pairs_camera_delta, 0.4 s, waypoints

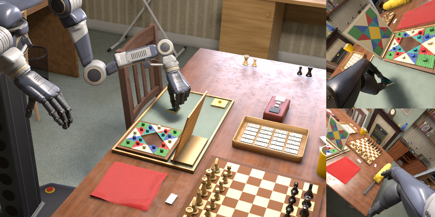R -307 23 1255, -2 86 51, 97 14 -20, 96, tips 15 -12 123, 21 106 124, 4 106 125, -13 107 122, -28 104 102. L 50 -9 1893, -2 86 51, -51 -45 74, 1, tips 15 -34 125, 16 -57 127, 6 -45 65, -10 -42 58, -22 -41 53. Base. Camera 1024, 2 -86 -51

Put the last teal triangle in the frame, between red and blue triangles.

R: position x=+0 y=+0 z=+0 | L: position x=-54 y=+73 z=-126 rotation rx=+0.0 ry=-0.4 rz=-0.5 grip=-1 thumb thumb_x=+1 thumb_y=-9 thumb_z=-2 index index_x=+0 index_y=+9 index_z=-3 middle middle_x=+0 middle_y=+0 middle_z=+0 ring ring_x=+0 ring_y=+0 ring_z=+0 little little_x=+0 little_y=+0 little_z=+0 | base forward=+0 left=+0 turn_left=+0.0
